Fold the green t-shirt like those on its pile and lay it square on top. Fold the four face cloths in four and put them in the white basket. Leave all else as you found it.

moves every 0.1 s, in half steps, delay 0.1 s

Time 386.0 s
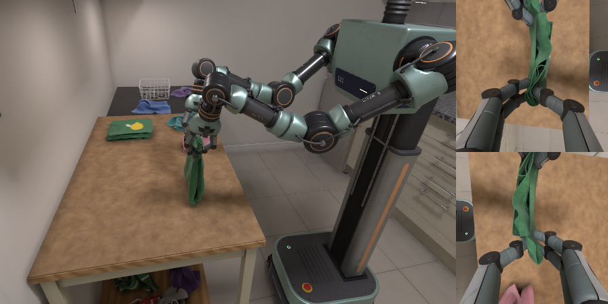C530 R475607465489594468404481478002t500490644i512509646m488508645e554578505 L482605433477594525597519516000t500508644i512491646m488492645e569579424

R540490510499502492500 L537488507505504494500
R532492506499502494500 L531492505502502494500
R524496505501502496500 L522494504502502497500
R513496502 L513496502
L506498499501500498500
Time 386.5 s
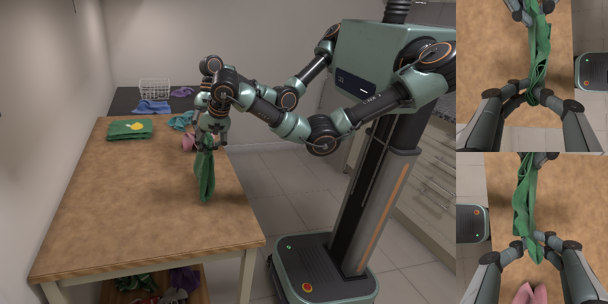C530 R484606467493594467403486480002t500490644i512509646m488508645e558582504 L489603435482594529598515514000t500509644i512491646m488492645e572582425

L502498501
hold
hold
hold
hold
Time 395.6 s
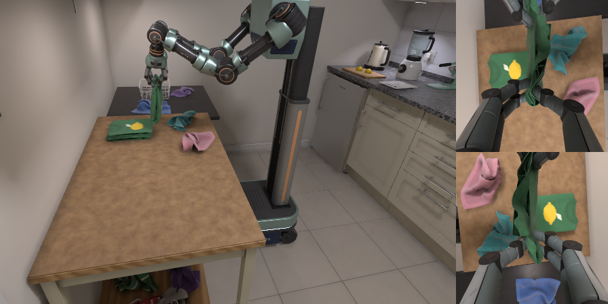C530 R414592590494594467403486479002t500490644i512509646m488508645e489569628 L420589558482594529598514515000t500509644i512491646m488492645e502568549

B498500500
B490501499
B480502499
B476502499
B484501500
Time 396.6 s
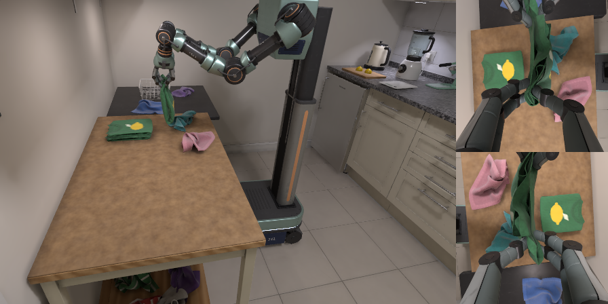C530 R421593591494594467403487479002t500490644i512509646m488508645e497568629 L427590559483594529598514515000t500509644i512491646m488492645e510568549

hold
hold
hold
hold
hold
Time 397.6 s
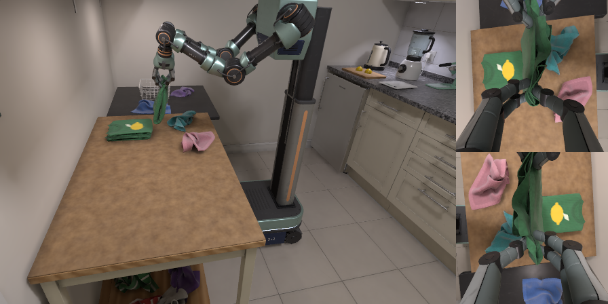C530 R423594591494594467403486479002t500490644i512509646m488508645e497570629 L428591559482594529598514515000t500509644i512491646m488492645e511570550

R500546500e496542502 L500546500e500542497
R502540501e496540502 L500542500e497540498
R503532502e494536501 L504532501e495536496
Re494518501 L504512501e494520498
R503500500
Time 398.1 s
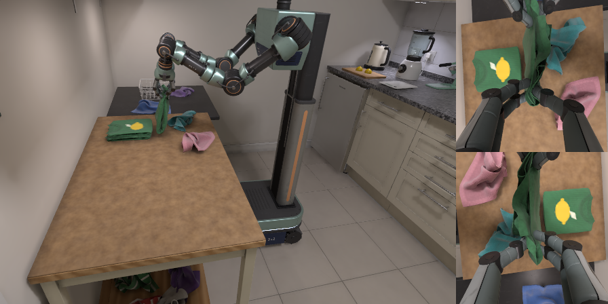C530 R422606591494594467403486479002t500490644i512509646m488508645e497582629 L428603559482594529598514515000t500509644i512491646m488492645e511581550

hold
hold
hold
hold
hold
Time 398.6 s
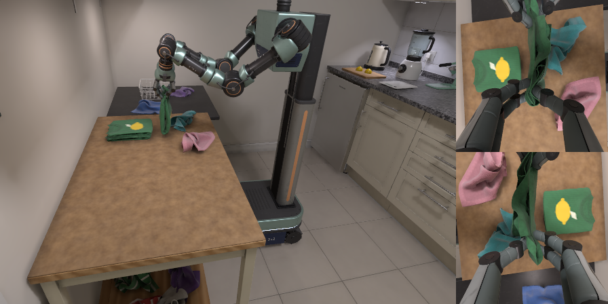C530 R422606591494594467403486479002t500490644i512509646m488508645e497583629 L428603559482594529598514515000t500509644i512491646m488492645e511582550

hold
hold
hold
hold
hold
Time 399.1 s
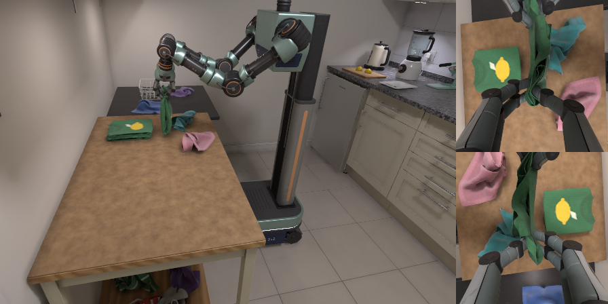C530 R422606591494594467403486479002t500490644i512509646m488508645e497583629 L428603559482594529598514515000t500509644i512491646m488492645e511582550

hold
hold
hold
hold
hold
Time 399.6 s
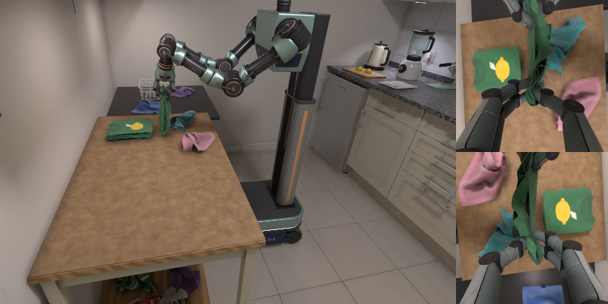C530 R422606591494594467403486479002t500490644i512509646m488508645e497583629 L428603559482594529598514515000t500509644i512491646m488492645e511582550

hold
hold
hold
hold
hold
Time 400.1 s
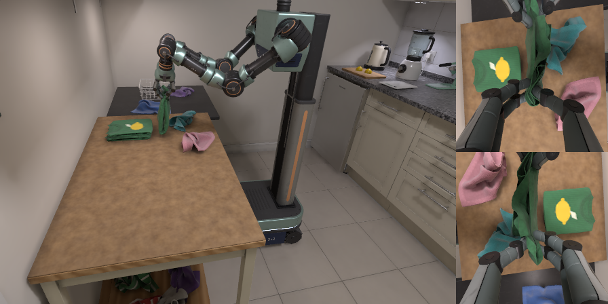C530 R422606591494594467403486479002t500490644i512509646m488508645e497583629 L428603559482594529598514515000t500509644i512491646m488492645e511582550

hold
hold
hold
hold
hold
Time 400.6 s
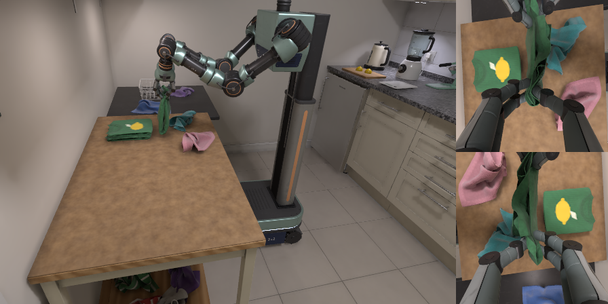C530 R422606591494594467403486479002t500490644i512509646m488508645e497583629 L428603559482594529598514515000t500509644i512491646m488492645e511582550

hold
hold
hold
hold
hold
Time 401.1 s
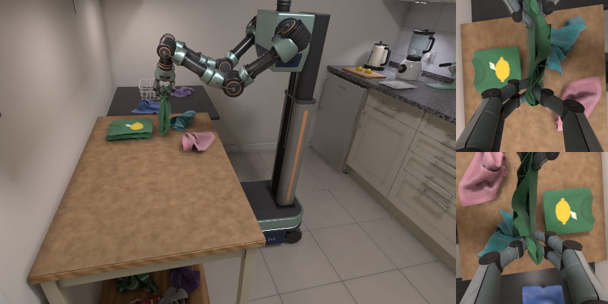C530 R422606591494594467403486479002t500490644i512509646m488508645e497583629 L428603559482594529598514515000t500509644i512491646m488492645e511582550

hold
hold
hold
hold
hold
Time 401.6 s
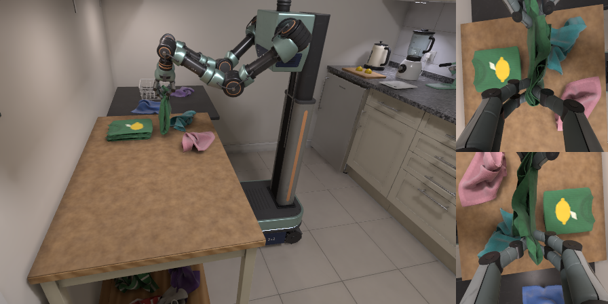C530 R422606591494594467403486479002t500490644i512509646m488508645e497583629 L428603559482594529598514515000t500509644i512491646m488492645e511582550

hold
hold
hold
hold
hold
hold
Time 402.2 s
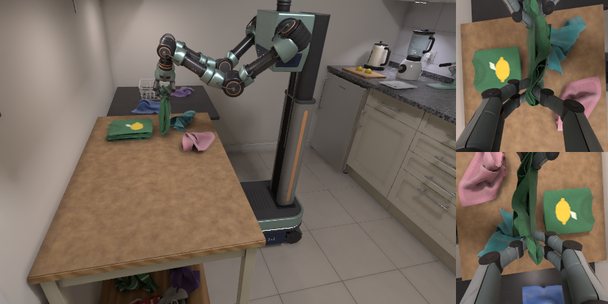C530 R422606591494594467403486479002t500490644i512509646m488508645e497583629 L428603559482594529598514515000t500509644i512491646m488492645e511582550

B507501500
B520502500
B533504500
B542505500
B545505500
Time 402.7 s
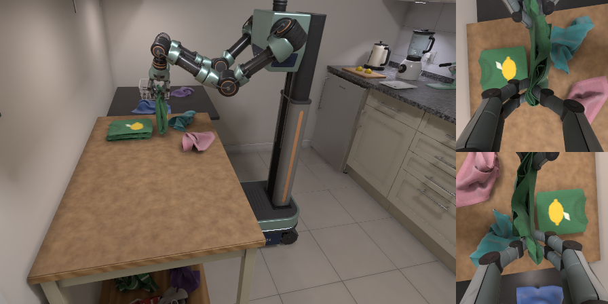C530 R414605588493594467403486479002t500490644i512509646m488508645e489582627 L420602556482594529598515515000t500509644i512491646m488492645e503582547

B540505500
B531504500
B517502500
hold
hold
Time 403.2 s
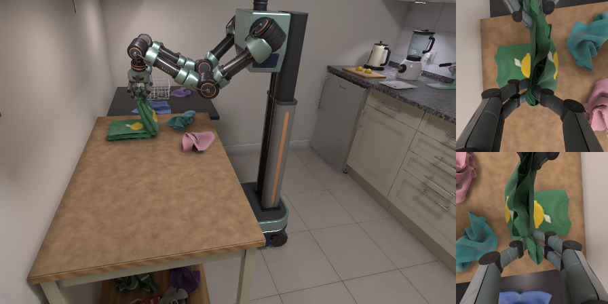C530 R396607582494594467403487479002t500490644i512509646m488508645e472583621 L402604550483594529598514515000t500509644i512491646m488492645e485582542

hold
hold
hold
hold
hold
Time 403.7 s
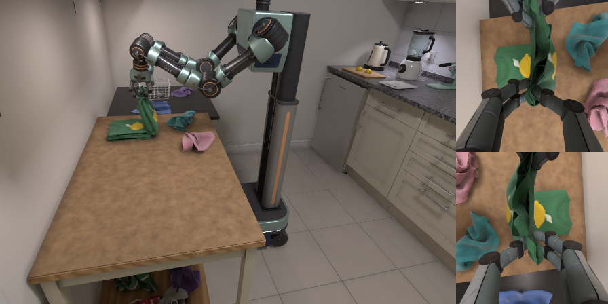C530 R397606583494594467403486479002t500490644i512509646m488508645e472583621 L403603551482594529598514515000t500509644i512491646m488492645e485582542

hold
hold
hold
hold
hold
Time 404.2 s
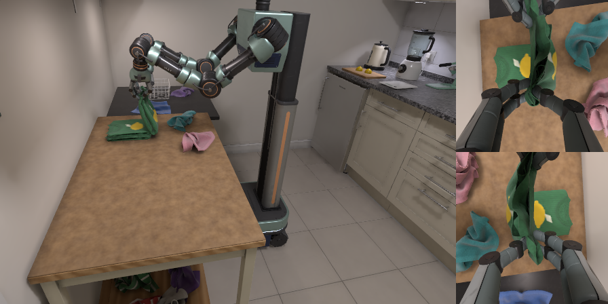C530 R397606583494594467403486479002t500490644i512509646m488508645e472583621 L403603551482594529598514515000t500509644i512491646m488492645e485582542

hold
R499504502 L500504500
R494510501502500501500 L496512499
R490518500 L490520500497500500500
R487526498502500501500 L486526499496500499500
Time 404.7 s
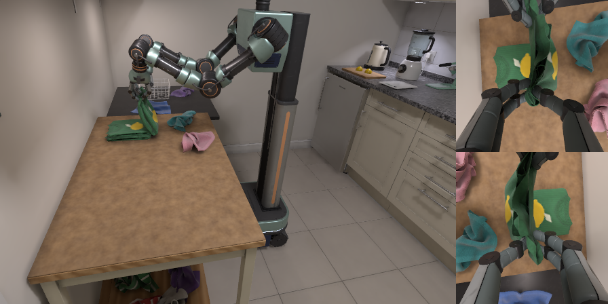C530 R396608583494594468403486479002t500490644i512509646m488508645e471583621 L402605551482594528598514515000t500509644i512491646m488492645e485582542

R486528499504500501500 L484530498496500499500
R487528501 L485530497
R488528499503502502500 L487530498497500500500
R487528498 L488530499496500499500
R487526498502500501500 L488530499
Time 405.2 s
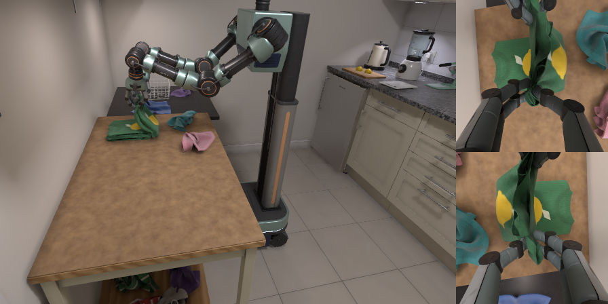C530 R392617582493595471403486479002t500490644i512509646m488508645e470582622 L397614550483595525598514514000t500509644i512491646m488492645e484581541

R488526499502500501500 L488530499497500500500
R490528497503500502500 L487530498
R490528497 L488530499497500500500
R492522497502500501500 L493524500
R496514499 L496516499
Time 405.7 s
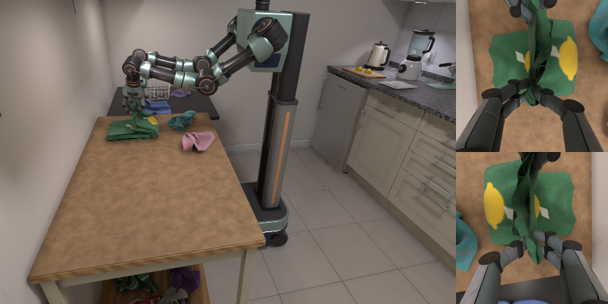C530 R388625582492596473403486479002t500490644i512509646m488508645e468580622 L393623550484596523598513514000t500509644i512491646m488492645e482579540

R499506502 L498506499499498502500
R502500501 L503500500
hold
hold
hold
hold
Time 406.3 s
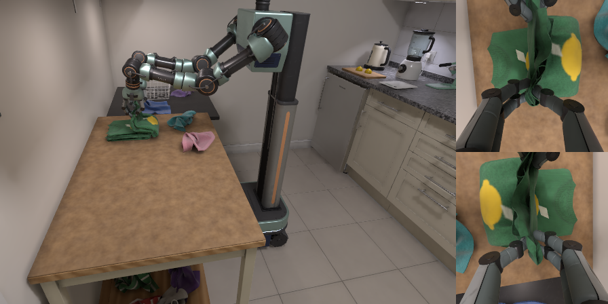C530 R387626582492596473403486479002t500490644i512509646m488508645e467579622 L393625550483596522598514515000t500509644i512491646m488492645e482579540

hold
R503498500
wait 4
R502496501 B504501499
B514504498
L500500500 B527508496
R495504496501500498500 B534511495
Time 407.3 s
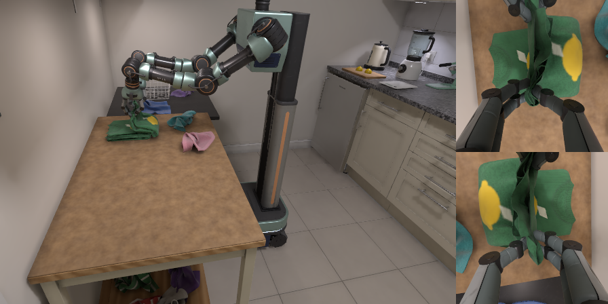C530 R385625581491596473403485479002t500490644i512509646m488508645e465579622 L391624550482596522598515514000t500509644i512491646m488492645e480579539

B532510496
B522507497
hold
hold
hold
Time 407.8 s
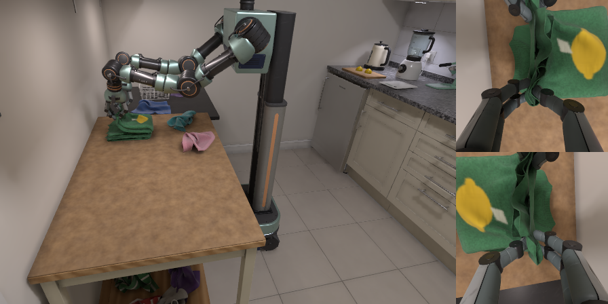C530 R370627576492596474403487480002t500490644i512509646m488508645e453579616 L376626544484596523598513513000t500509644i512491646m488492645e467579534

hold
hold
hold
hold
hold
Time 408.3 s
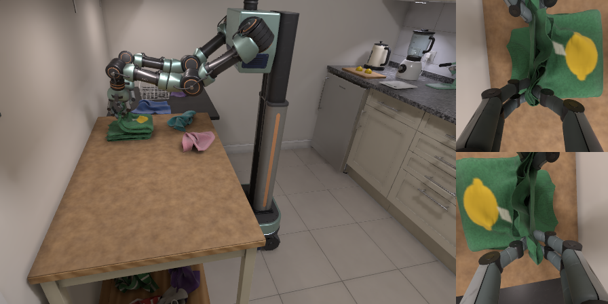C530 R372627577492596473403486480002t500490644i512509646m488508645e453578616 L378625545483596522598514513000t500509644i512491646m488492645e467578534

hold
hold
hold
hold
hold
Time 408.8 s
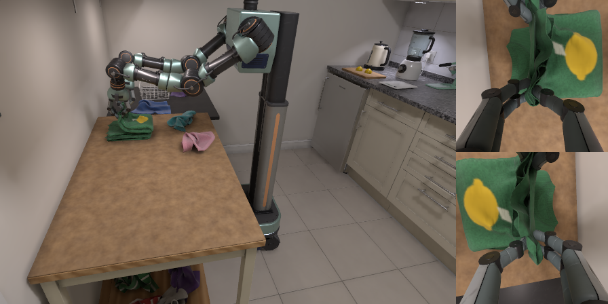C530 R373626577492596473403486480002t500490644i512509646m488508645e453579616 L378625545483596522598514513000t500509644i512491646m488492645e467579534

L503496500
hold
R500502500 L501502498
R496508499500500503500 L497508498499500502500
R491514496 L491516496498500503500
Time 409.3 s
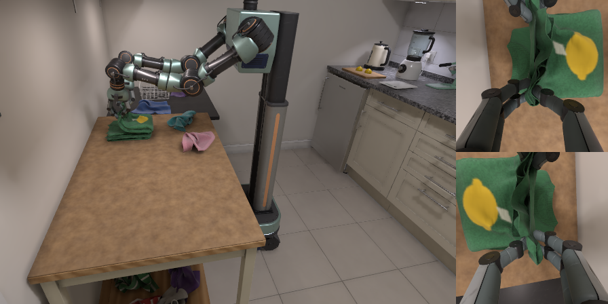C530 R372627577492596473403486480002t500490644i512509646m488508645e453578616 L378625545483596522598514513000t500509644i512491646m488492645e467579534

R489518495500500503500 L486520495498498503500
R486518495502500504500 L488522493498498503500
R488520496501500506500 L489522495498500503500
R489520495 L489524495499500504500
R488520496499500504500 L488522496499500504500
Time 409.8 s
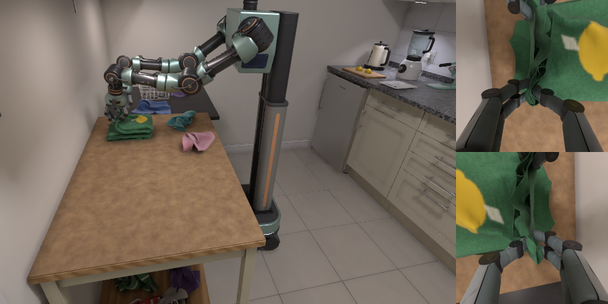C530 R368632575489596474404483480002t500490644i512509646m488508645e451576616 L374631543481596520598517513000t500509644i512491646m488492645e465576533

R488520496499500504500 L488522496499500504500
R490520497499500504500 L491522496499500504500
R491516499 L494520495499500504500
R496510499500500503500 L495512496
R500504500 L498506499
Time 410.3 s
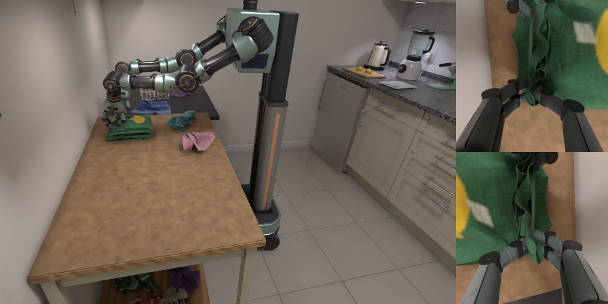C530 R364638574486595474404480480002t500490644i512509646m488508645e447571616 L370638542477595520597520513000t500508644i512491646m488492645e463573531

hold
L504498501
hold
hold
hold
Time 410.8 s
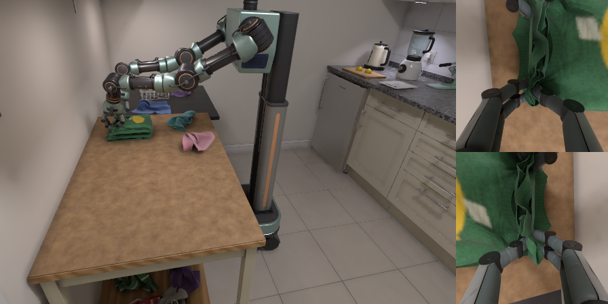C530 R364639574485595474404480480002t500490644i512509646m488508645e447570616 L369639542477595520597521513000t500508644i512491646m488492645e462572530

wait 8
R502498501499500504500 L500496500499500504500
R497496500498500506500t500506497i500495497m500497498 L497494498t500496498i500504498m500503498
R497494500498500506500t500495500i500505500m500507501 L496494499499500504500t500507501i500494500m500493501
R496494499498500506500t500486501i500514500m500515501 L494494498498498506500t500516502i500486501m500484501
R497496498498500506500t500484501i500515500m500516501 L496494499498498506500t500517502i500485501m500483502
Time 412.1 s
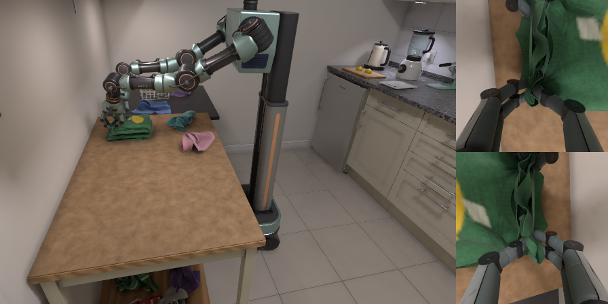C530 R363639574482594473405476480006t500488644i512512646m488511646e448572617 L368639542474595519596524513005t500511644i512488646m488490646e463573531

R498494499498500506500t500485501i500513500 L498494499500500507500t500514501
R498494499499500504500t500490500i500506500 L498494499500500507500t500506500m500494500
R497494500499500504500t500493500m500502500 L497494498498500506500t500503500
R496496499500500507500t500496501 L496494499498500506500t500502500
R496496499500500507500t500502500i500498500m500497500 L496494499499500504500t500501500
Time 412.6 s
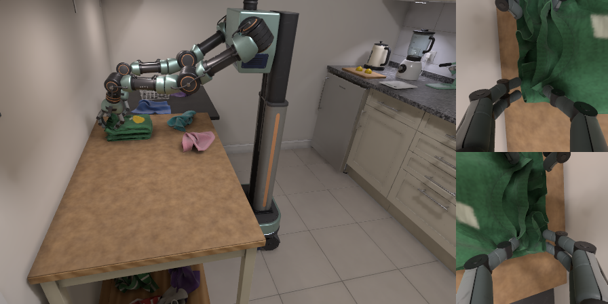C530 R361638573477593472406471480037t500471645i512525646m488525647e449573617 L366638541468593518595530513035t500527645i512475647m488475647e464575531

R498496499498500506500t500511498i500493499m500492498 L496496499501500506500t500499500
R497496498498500506500t500519494i500488497m500487496 L495496496500500507500t500499500
R496496499498500506500t500518494i500488496m500487496 L497496498498500506500
R496494499498500506500t500509498i500493499m500493499 L496494499498500506500
R496494499498500506500t500501502i500498501m500498501 L496494499500500507500
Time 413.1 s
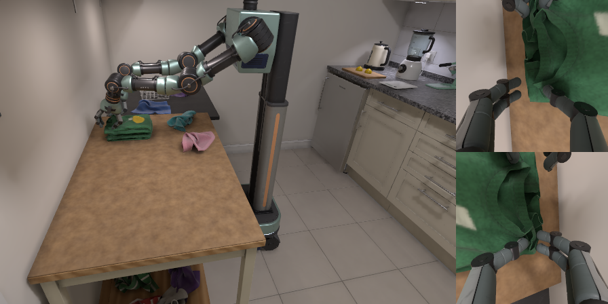C530 R358638573471591471408465481009t500488640i512514643m488513643e450575616 L364637540463591517593535513035t500526645i512475647m488475647e465576531

R496496499499500504500t500496503i500501502m500502502 L497496498
R498496499499500504500t500496503 L498498499500500503500
Ri500501501m500501501
R504498501500500500500t500488503i500511502m500512502
hold
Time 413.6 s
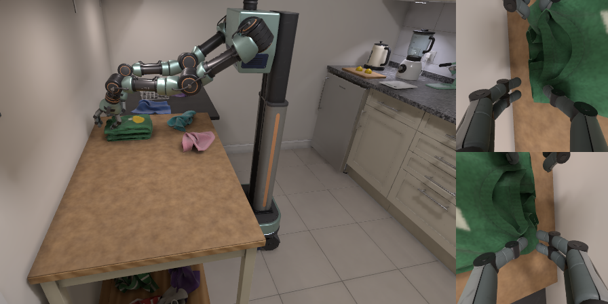C530 R357637572468590470409462481013t500484644i512515645m488514645e451575616 L362637540461590517592538513035t500526645i512475647m488475647e465577531

Rt500491501
hold
hold
hold
R500498500500500503500 L498496499499500502500
R496498499499500504500 L495498496498500506500
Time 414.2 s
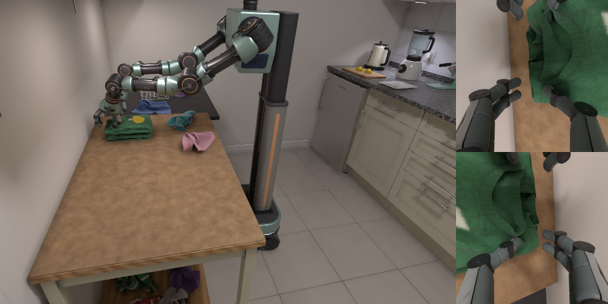C530 R357637572468590470409462481033t500474645i512525647m488525647e450575616 L362637540461590517592538513035t500526645i512475647m488475647e465577531

R494498498498500506500 L494498495498500506500
R494498498498500506500 L495498496498500506500
R494498498498500506500 L494496498500500507500
R494498498501500506500 L494498498501502506500
R494498498501500506500 L492498497499502504500
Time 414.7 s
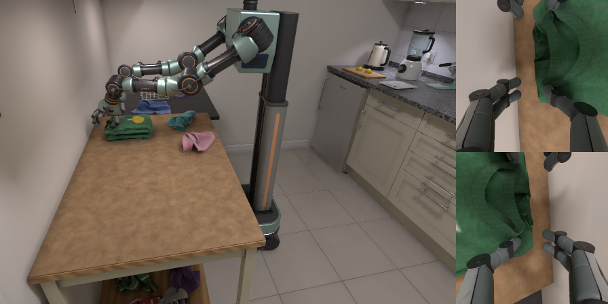C530 R354637572464588469411457481034t500474645i512525647m488525647e450575616 L360637539456588516589543512035t500526645i512475647m488475647e465577531

R494498498498500506500 L492498497498500506500
hold
R502498501
R503496500
hold
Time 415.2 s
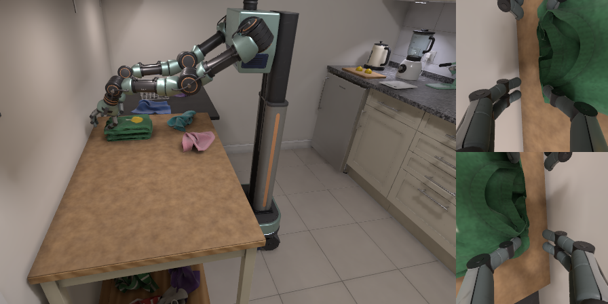C530 R353638571461587469413455482034t500474645i512525647m488525647e450574616 L358637539453587516588545512035t500526645i512475647m488475647e465576530

hold
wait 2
R502482501 L502482501
R502464501t500500501 L500466500
R502444501501502496500 L501446498502500497500
R506432505501502491500t500501500 L507434498503500490500
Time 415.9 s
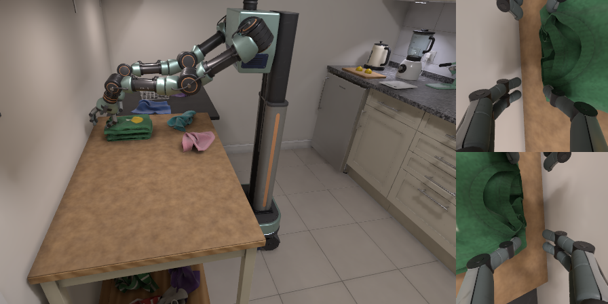C530 R352634571461587469413455482034t500474645i512525647m488525647e450574616 L357634539453587516588545512035t500526645i512475647m488475647e465576531

R513428517503502485500t500500499 L516432492503498485500
R523440529504502478500 L527442487505498479500
R527446542502504477500 L537448483504500478500
R532456548503504480500 L545456479503500480500
R538466553503502482500 L549466477503498482500
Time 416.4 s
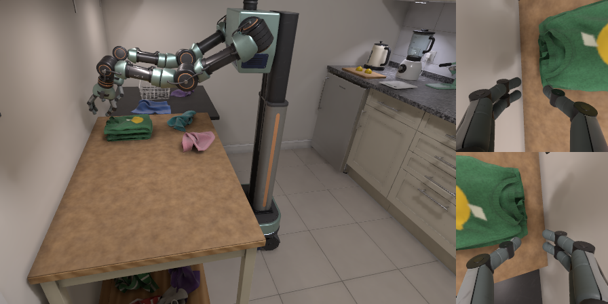C530 R356618577474592472406469483034t500474645i512525647m488525647e447571617 L363618536466592519594531514035t500526645i512475647m488475647e462572529

R541472552502502484500 L549472477505498484500
R531480545502502487500 L543480482502500487500
R522488531501500491500 L531488488501500491500
R513494517 L518494493
R506498505500500497500
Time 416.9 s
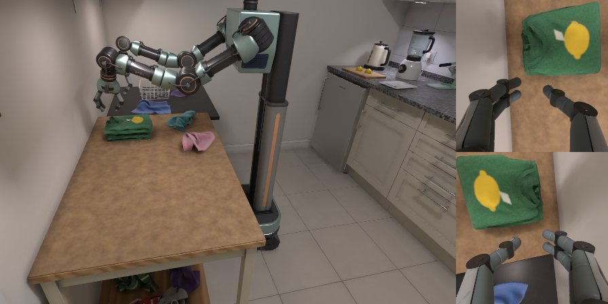C530 R365611589486595474403482485034t500474645i512525647m488525647e448575623 L374612531479595521597518516035t500526645i512475647m488475647e464575526

hold
hold
R519502501501494498500t500496501i500504500m500504500 L515502506500506497500t500504500i500496499m500496500
R536508502502486497500 L533508512499514494500
R553514502505478496500t500497500 L551514518498522493500i500497500
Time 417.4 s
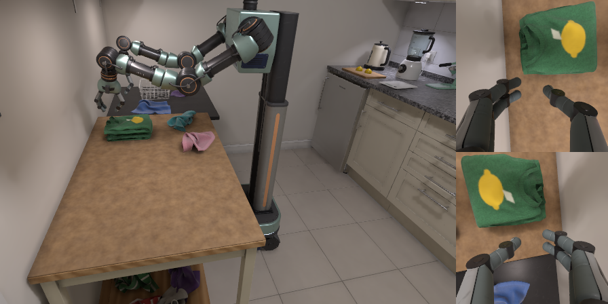C530 R367612590488596474403483483035t500473645i512525647m488525647e449576623 L376612531480596521598517514036t500527645i512474647m488474647e464576526

R564518500506472495500 L562516520498526493500
R572522500506470492500 L569520521497530490500
R570520499506472492500 L568520522497530490500
R557516500505476494500 L555516520498524493500
R540510502504484495500 L538510513498516493500
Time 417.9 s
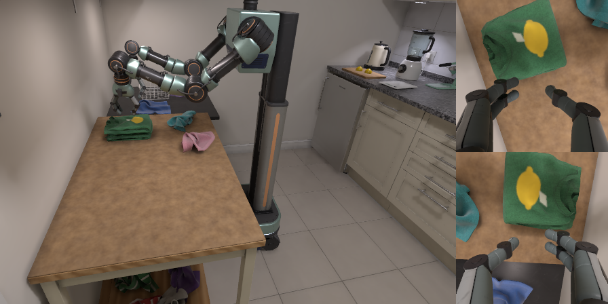C530 R384617590500597477409490459041t500470645i512529647m488529647e458585621 L392617536493597523599510489042t500530645i512471647m488471647e472585531

R522504501502492497500 L520504507
hold
L503498500500502500500
hold
hold
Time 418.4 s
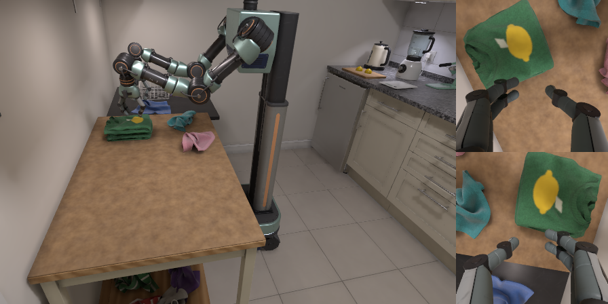C530 R389619590504598479413493452041t500470645i512529647m488529647e460587620 L397619538498598522598507481042t500530645i512471647m488471647e474587533

L502498501
B493505498
B481514494
B468522490
B459528487
